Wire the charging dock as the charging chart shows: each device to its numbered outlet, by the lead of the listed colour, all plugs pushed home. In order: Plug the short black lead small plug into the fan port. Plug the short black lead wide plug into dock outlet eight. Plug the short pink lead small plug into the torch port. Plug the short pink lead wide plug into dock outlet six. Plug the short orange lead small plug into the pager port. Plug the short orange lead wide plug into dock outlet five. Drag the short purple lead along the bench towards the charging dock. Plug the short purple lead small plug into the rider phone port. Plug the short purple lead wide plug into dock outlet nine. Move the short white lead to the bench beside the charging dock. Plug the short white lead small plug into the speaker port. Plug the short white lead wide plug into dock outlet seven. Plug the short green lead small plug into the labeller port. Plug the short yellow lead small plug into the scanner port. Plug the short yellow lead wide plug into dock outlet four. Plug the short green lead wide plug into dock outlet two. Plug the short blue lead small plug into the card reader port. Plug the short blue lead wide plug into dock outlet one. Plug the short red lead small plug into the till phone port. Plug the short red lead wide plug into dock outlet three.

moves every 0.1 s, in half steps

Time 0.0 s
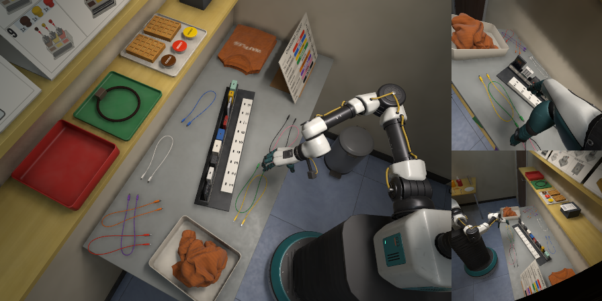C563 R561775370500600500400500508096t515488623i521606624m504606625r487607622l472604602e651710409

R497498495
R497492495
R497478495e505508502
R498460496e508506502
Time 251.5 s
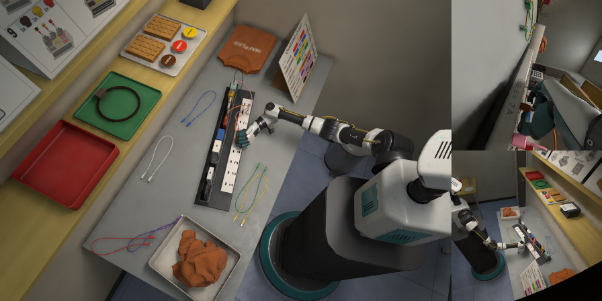C563 R519823432409540505489487401013t518527606i517567608m507544573r490541564l478539558e624771414

R500492497r500499503
hold
hold
hold
R533478497498496501500
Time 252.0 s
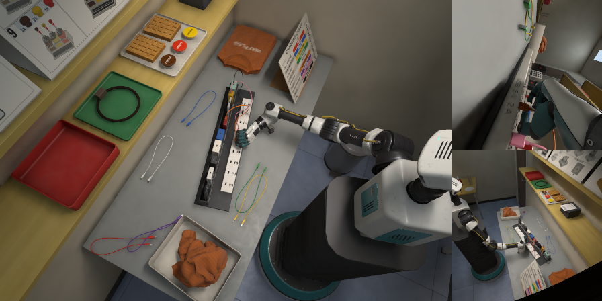C563 R519823431408540505489487401013t518527606i517566608m507544574r490540566l479539559e624771414

R563456497494490502500
R580426499492488503500
R572404498494486505500
R555398496497488502500
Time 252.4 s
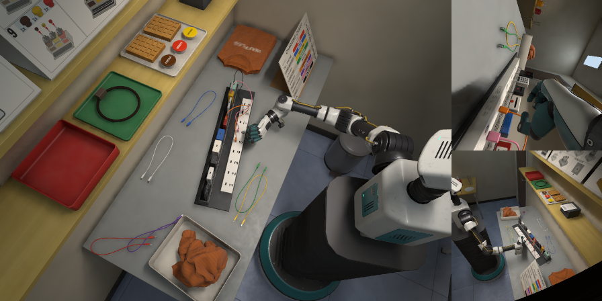C563 R533809431408538496497483401013t518527606i517566608m507544574r490540566l479539559e640765422

R536408495498490501500
R516440495
hold
hold
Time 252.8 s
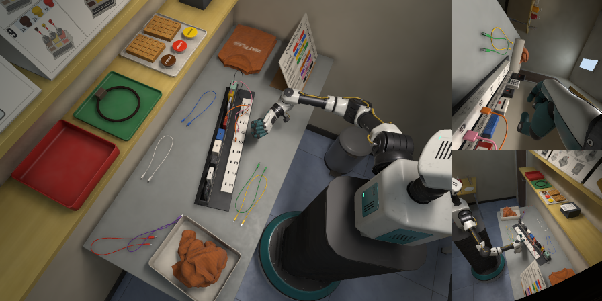C563 R536799431408538493500483401013t518527606i517566608m507544574r490540566l479539559e648756430

R499498498
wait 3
R500498497
hold
hold
Rt500499502i500501502
Rt500494509i498509510
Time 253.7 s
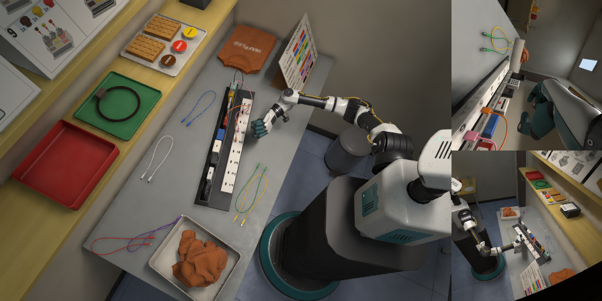C563 R536799431408538493501483402013t518527606i517567608m507544574r490540566l479539559e648756429

Rt500480517i497523517
Rt499469516i498532514
Rt500469508i500526505
Rt498479500i501516498
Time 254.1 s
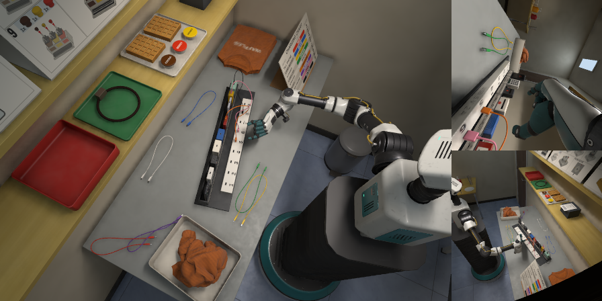C563 R536799431408538493501483402059t517498625i514600625m507544574r490540566l479539559e648756429

Rt498490498
hold
hold
hold
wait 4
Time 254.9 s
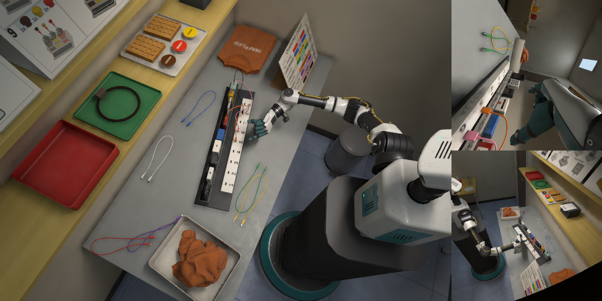C563 R536799431408538493501483402070t515488623i515603625m507544574r490540566l479539559e648756429

R495472504492498483500t500515502i500490501
R489446511481500466500t500517502i500488501
R480422523476504450500t500515501i500489500
R473418531476514443500t500510500i500491500
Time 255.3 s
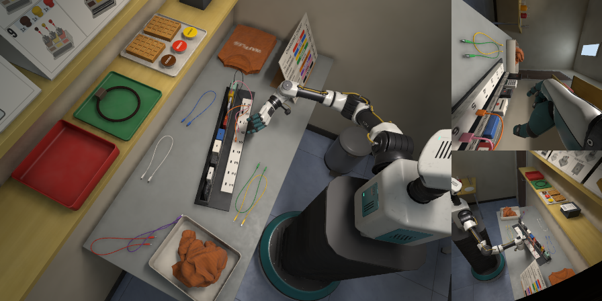C563 R534790434419558488494472404048t515505625i515590626m507544574r490540566l479539559e644752432

R463412541480524442500t500511500i500490500
R456412547484536444500t500513500i500488500
R448422558489548453500t500511500i500490500
R443436564493556462500t500509500i500488500
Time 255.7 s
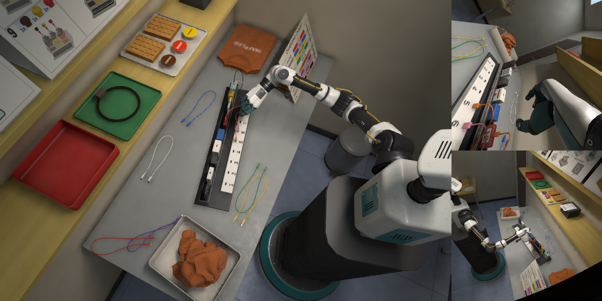C563 R526775445443582499459470414028t515518625i515577626m507544574r490540566l479539559e633749433

R441452568498560471500t500508500i500487500
R443462567500562477500t500509500i500486500
R450482559501558484500t500511500i500493500
R461498548503548490500t500505500i500495500
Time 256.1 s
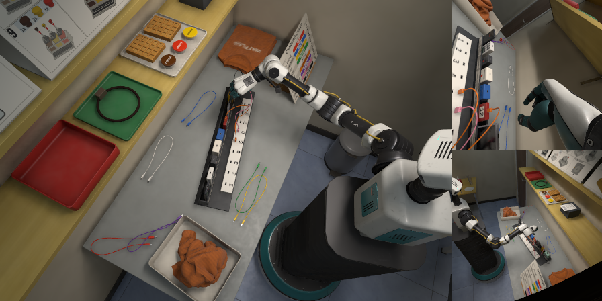C563 R516770459459590517425478437011t515529625i515564626m507544574r490540566l479539559e618751428

R478504527502530496500t500505500
Rt500504498i501493498r500500499
Rt500502499i500499499r499500500
Rr499500500
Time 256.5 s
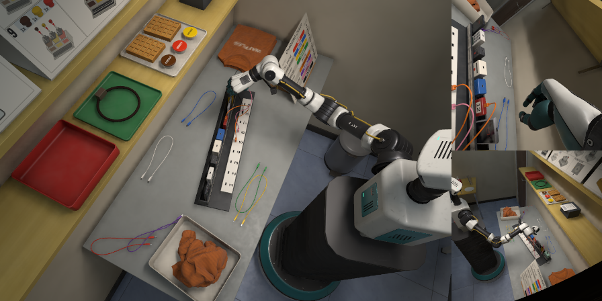C563 R514770462462590521420479444005t515532624i516560625m507544574r490540566l479539559e615753426

Rr500500501
R500498497r501500500
B501501501
B505507506
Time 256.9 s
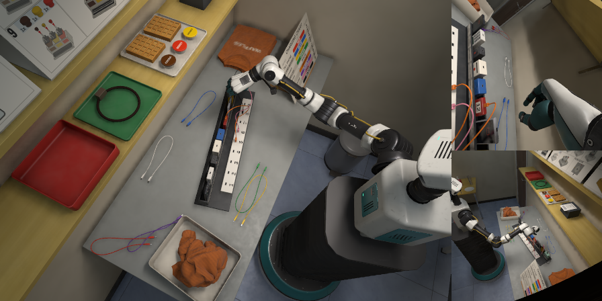C563 R513771462462590521420479444006t515532624i515561625m507544574r490540566l479539559e614753426

B514519517
B523532528
B530541536
B533546540
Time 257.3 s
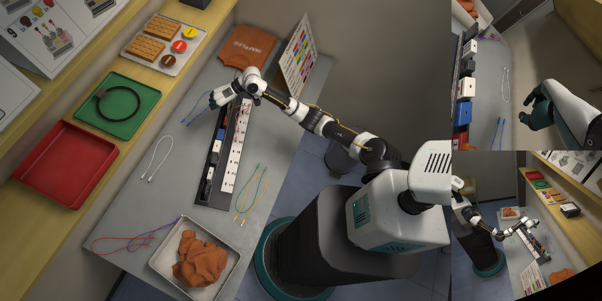C563 R490770439460590518425479437006t515532624i515561625m507544574r491540566l479539559e597753414

B532545539
B526537532
B518525522
hold
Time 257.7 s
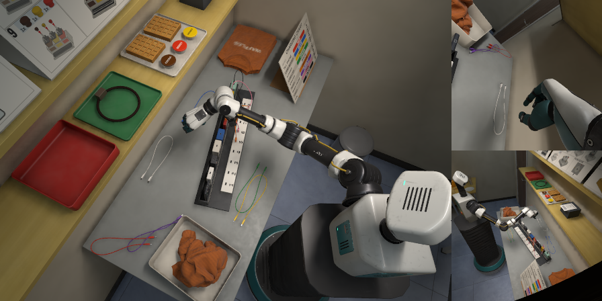C563 R467770413459590515430480431006t515532624i515561625m507544574r491540566l479539559e575753398

B502502503
B500500501
B501501502
B502503502
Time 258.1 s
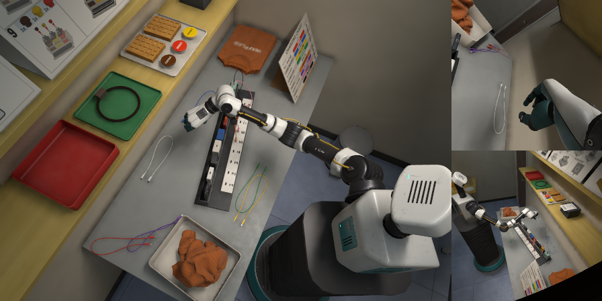C563 R468771415458590514431479431006t515532624i515561625m507544574r491540566l479539559e574753396

B503504503
B504505504
B504505505
B504506505
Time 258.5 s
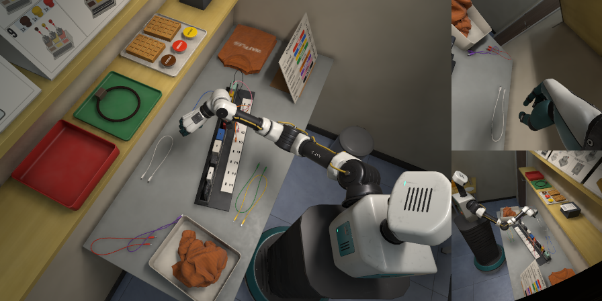C563 R464771410459590514431479430006t515532624i515561625m507544574r491540566l479539559e570753393

B505507506
B506507506
B506508507
B506508507
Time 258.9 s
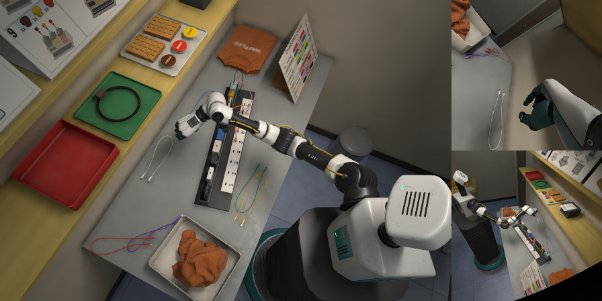C563 R460771404458590513433479429006t515532624i515561625m507544574r491540566l479539559e566753390

B506509508
R503496496 B506509508
B507509508
B507509508
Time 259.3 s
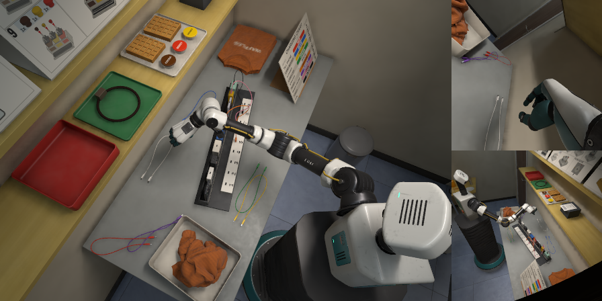C563 R455770397458590512434479428006t515532624i515561625m507544574r491540566l479539559e562753385

B507509508
B507509508
B507509508
B506509508
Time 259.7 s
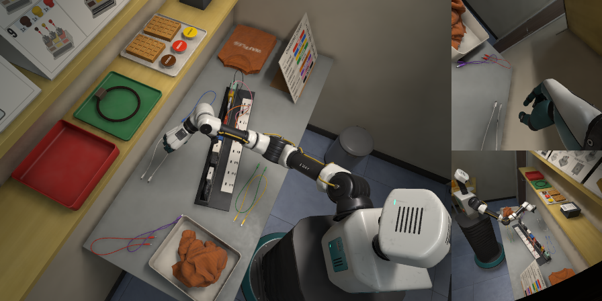C563 R449771390458590511436479426006t515532624i515561625m507544574r491540566l479539559e557753380

B506508508
B506507507
B506507506
B505507506
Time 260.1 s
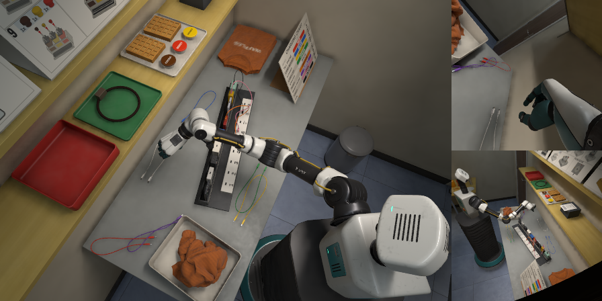C563 R445771383457590511437479425006t515532624i515561625m507544574r491540566l479539559e552753376

B504506506
B504505505
B504505504
B503504503
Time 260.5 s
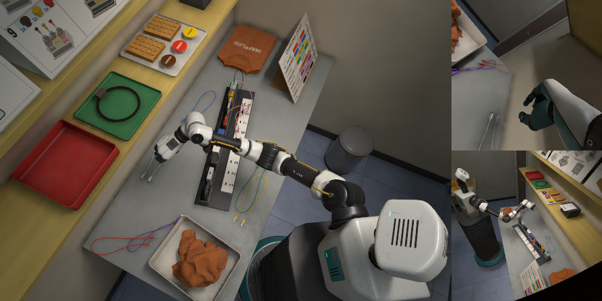C563 R442771379457590510438479424006t515532624i515561625m507544574r491540566l479539559e549753373

B502503503
B502502502
hold
hold
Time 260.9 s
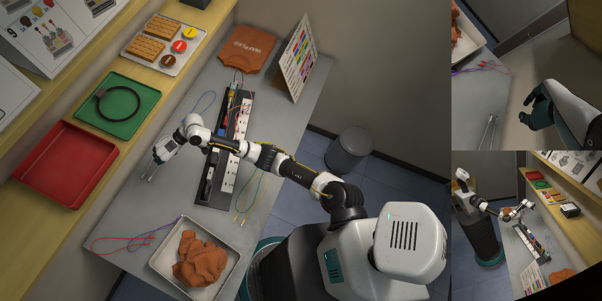C563 R441771377457590510439479424006t515532624i515561625m507544574r491540566l479539559e548753371

hold
B500501501
hold
B501502501
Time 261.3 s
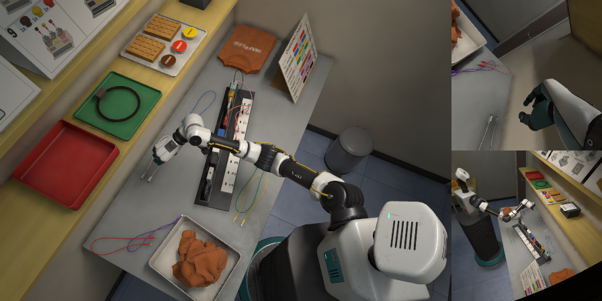C563 R441771377457590510439479424006t515532624i515561625m507544574r491540566l479539559e548753371

hold
B501502502
B502502502
B502502502
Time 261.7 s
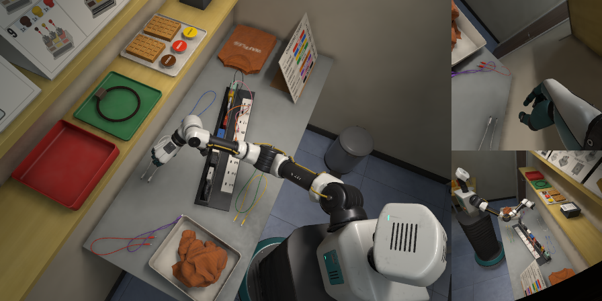C563 R440771375457590509439479423006t515532624i515561625m507544574r491540566l479539559e547753370

B502502502
B502503503
B502503503
B502503503
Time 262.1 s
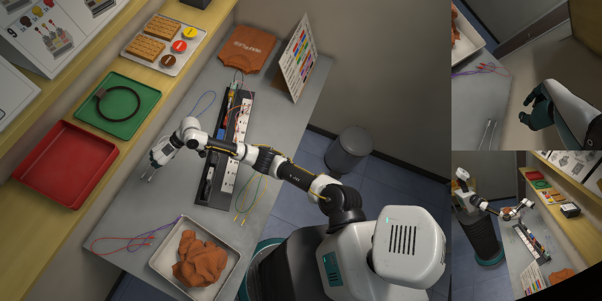C563 R438771373457590509440479423006t515532624i515561625m507544574r491540566l479539559e546753368

B503504503
B503504503
B503504503
B503504504
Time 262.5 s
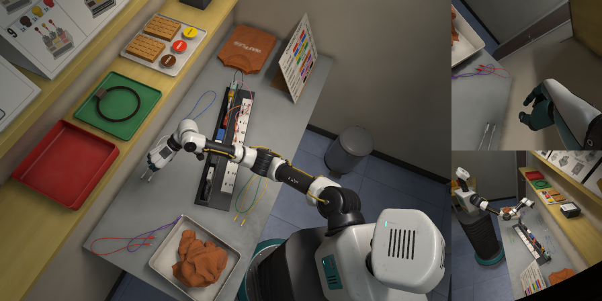C563 R436771370457590509440479422006t515532624i515561625m507544574r491540566l479539559e544753366

B503504504
B503504504
B504504504
B504505504
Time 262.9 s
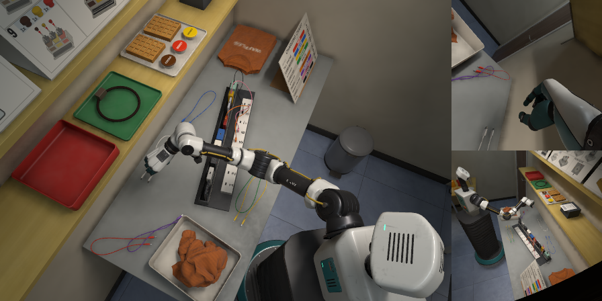C563 R434771366457590508441479422006t515532624i515561625m507544574r491540566l479539559e542753364

B503505504
B503505504
B504505504
B504504504
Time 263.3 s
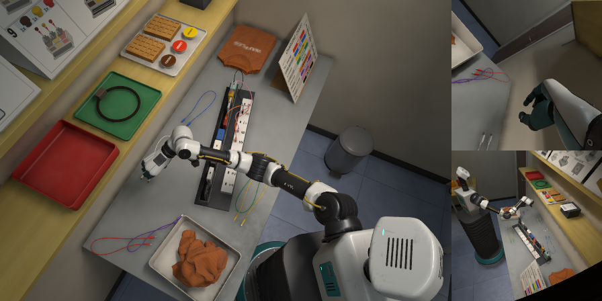C563 R432771362457590508442479421006t515532624i515561625m507544574r491540566l479539559e539753361

B503504504
B503504504
B503505504
B504505504
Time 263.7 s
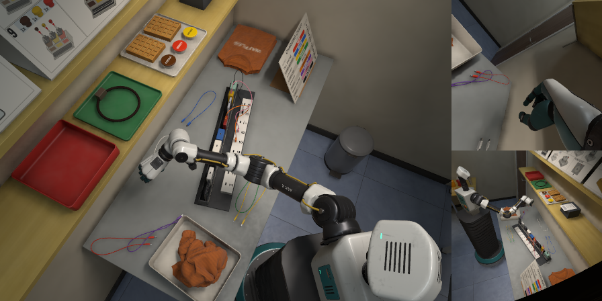C563 R430771358457590507443479420006t515532624i515561625m507544574r491540566l479539559e537753358

B504505504
B503504504
B503504504
B503504504
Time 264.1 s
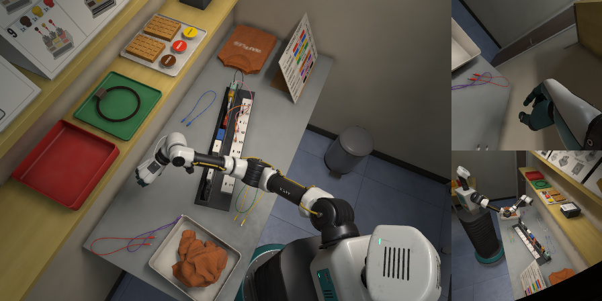C563 R427771354457590507444479420006t515532624i515561625m507544574r491540566l479539559e535753356

B503504503
B502503503
B502503503
B502503503
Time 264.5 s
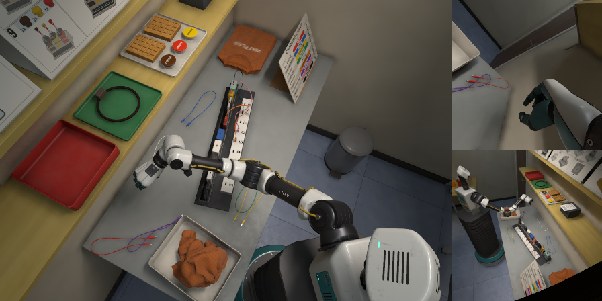C563 R426771351457590506445479419006t515532624i515561625m507544574r491540566l479539559e533753354

B502503502
B502502502
B502502502
B502502502
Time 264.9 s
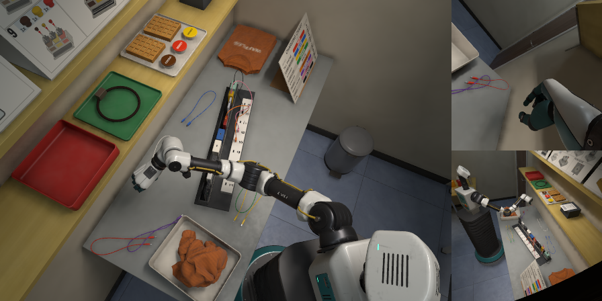C563 R425771349457590506445479419006t515532624i515561625m507544574r491540566l479539559e532753352

hold
B501501501
B501501501
hold
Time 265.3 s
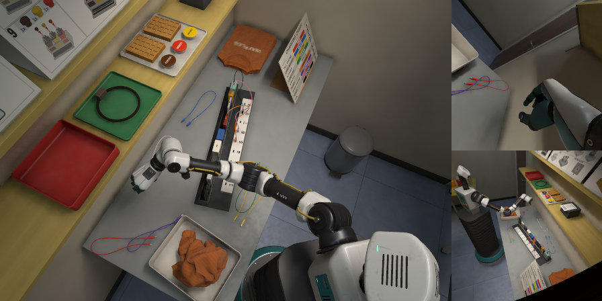C563 R424771348457590506446479419006t515532624i515561625m507544574r491540566l479539559e531753351

hold
B500501501
hold
B501502501
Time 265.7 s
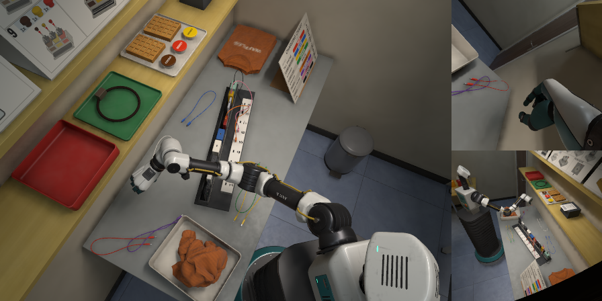C563 R424771347457590506446479419006t515532624i515561625m507544574r491540566l479539559e531753351

B502502502
B503504503
B504504504
B504505505
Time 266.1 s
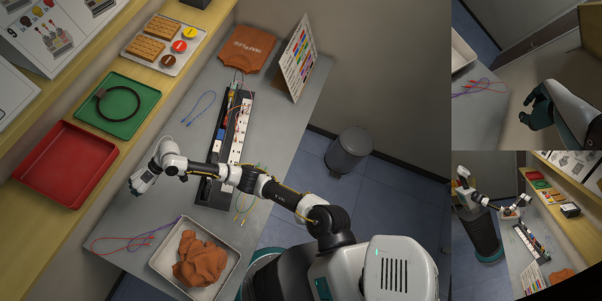C563 R422771344456590506446479418006t515532624i515561625m507544574r491540566l479539559e530753349

B504506506
B505507506
B506507506
B506508507
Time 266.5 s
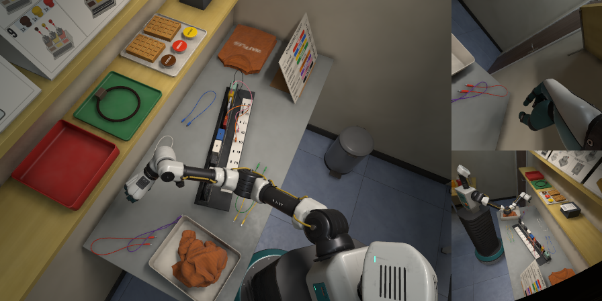C563 R419771338456590505448479417006t515532624i515561625m507544574r491540566l479539559e527753345

B506509508
B506509508
B507509508
B507509508
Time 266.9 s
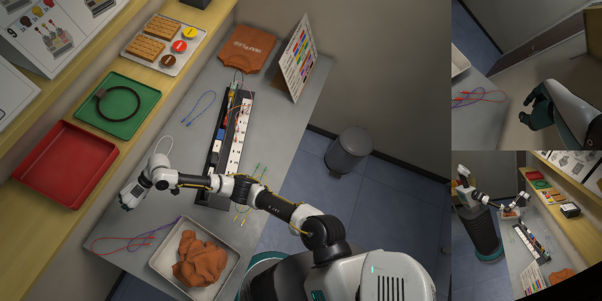C563 R416771330456590504450479416006t515532624i515561625m507544574r491540566l479539559e523753339

B507509508
B507509508
B507508507
B506508507
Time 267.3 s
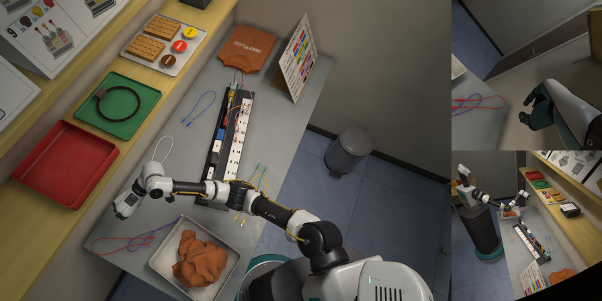C563 R412771322456590503452479415006t515532624i515561625m507544574r491540566l479539559e519753334

B505508507
B505508507
B505507506
B505506505
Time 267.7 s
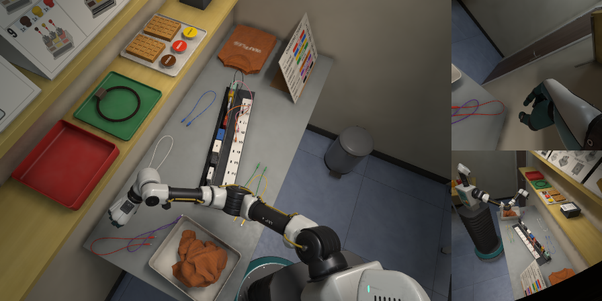C563 R409771315456590502453479414006t515532624i515561625m507544574r491540566l479539559e516753329

B504505505
B504504504
B503503503
B502503502
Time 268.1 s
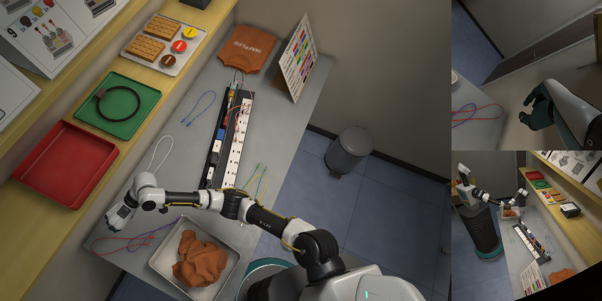C563 R407771311456590502454479414006t515532624i515561625m507544574r491540566l479539559e514753326

hold
B501502502
B505506506
B510513512
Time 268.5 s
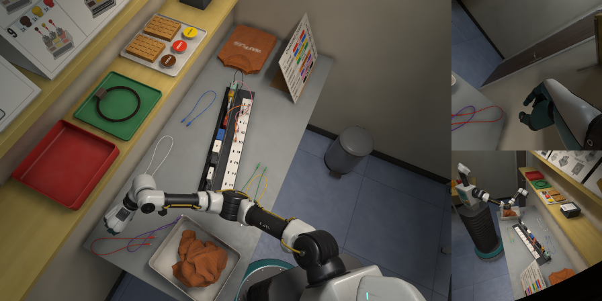C563 R407771308456590501455479413006t515532624i515561625m507544574r491540566l479539559e513753324

B511515513
hold
hold
hold
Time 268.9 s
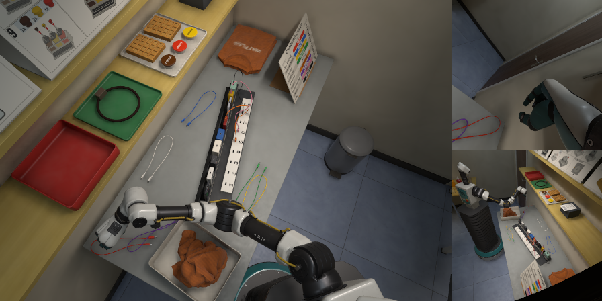C563 R403771298456590500457480412006t515532624i515561625m507544574r491540566l479539559e509753317

hold
hold
hold
hold
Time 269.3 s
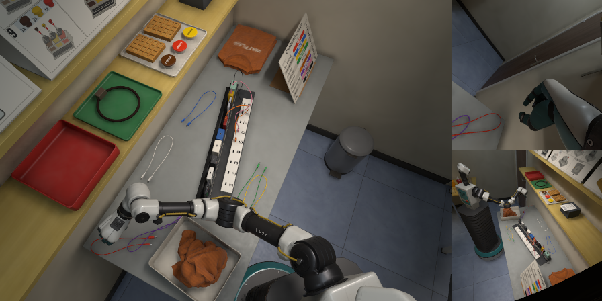C563 R404771301456590500457479412006t515532624i515561625m507544574r491540566l479539559e509753318

hold
hold
hold
hold
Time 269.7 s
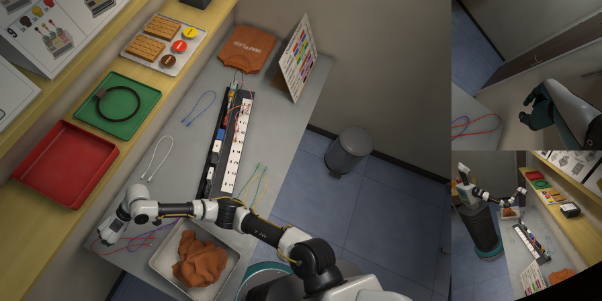C563 R403771300456590500457479412006t515532624i515561625m507544574r491540566l479539559e509753318

hold
R503506495e498508500
R503524495e498526500
R504544497e498544502
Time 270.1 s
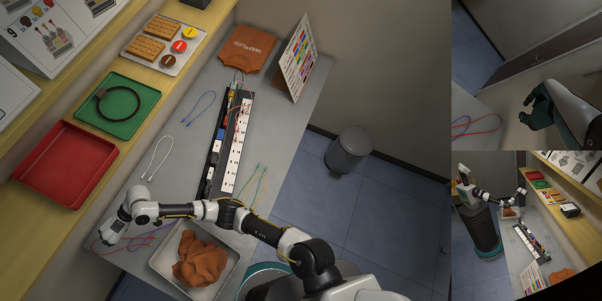C563 R404774300456590500457479412006t515532624i515561625m507544574r491540566l479539559e509755318

R502552500e498552502
R502546500e499550504
R502536498e499544504
R504520497e497532507
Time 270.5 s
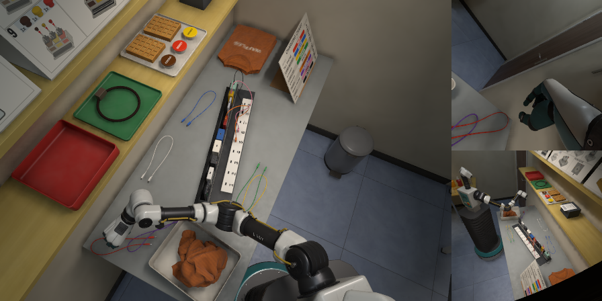C563 R403785300456590500457479412006t515532624i515561625m507544574r491540566l479539559e509765318

hold
hold
hold
hold
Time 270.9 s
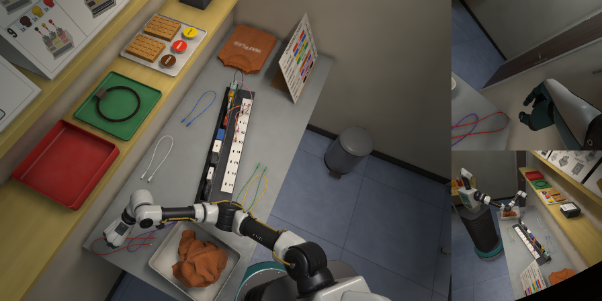C563 R404784300456590500457479412006t515532624i515561625m507544574r491540566l479539559e509767319

hold
R501530496503502495500
R501564492506506489500
R500596486510508484500
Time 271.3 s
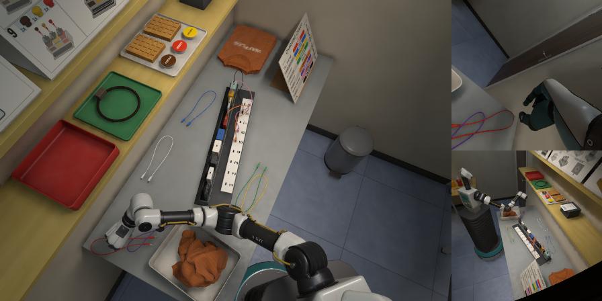C563 R403793299461592504454484413006t515532624i515561625m507544574r491540566l479539559e509769316

R498604484512510484500
R500602484514510486500
R500592486515510490500
R502576488513508494500
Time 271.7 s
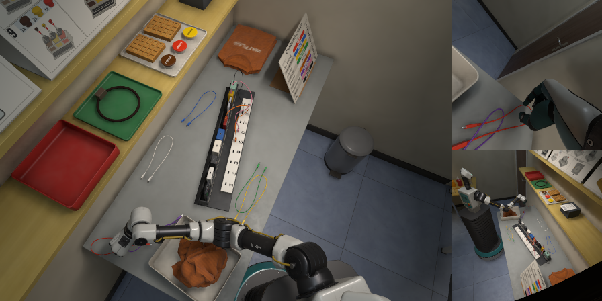C563 R403814297470594514447496415006t515532624i515561625m507544574r491540566l479539559e507775305

R503558491512506496500
R503530495
R501508496
R502498500502500500500
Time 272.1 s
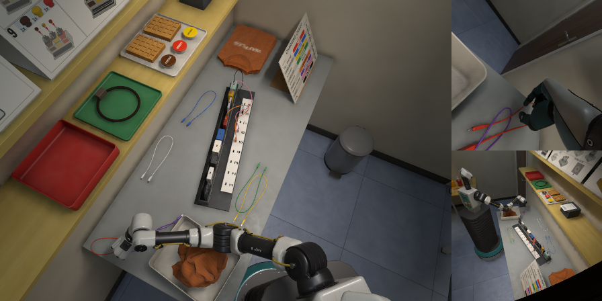C563 R403820296471594518446500416006t515532624i515561625m507544574r491540566l479539559e507777301

hold
hold
hold
R501518496500496502500
R499540496500490502500
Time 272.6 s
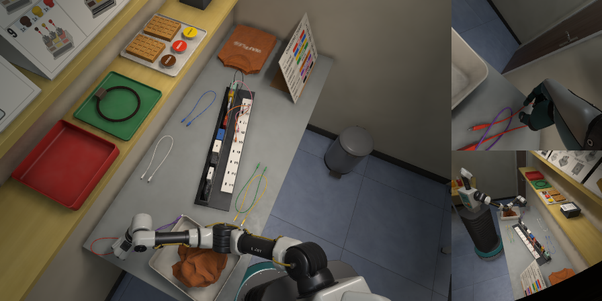C563 R403822296471594518447500415006t515532624i515561625m507544574r491540566l479539559e506777300

R501554496500488500500
R499552496500488500500
R501544496
R502534498
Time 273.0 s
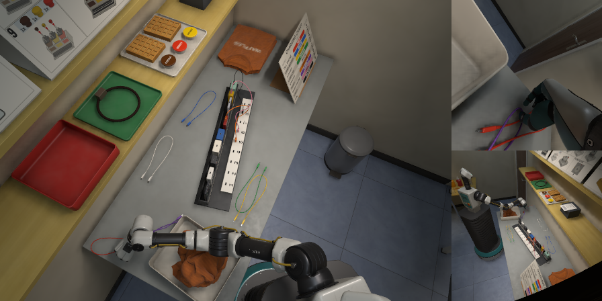C563 R402833296470594516453500412006t515532624i515561625m507544574r491540566l479539559e503776297

R504518499
hold
Rt500501500
Rt501508498i501493498m500499499r500500498l500501499
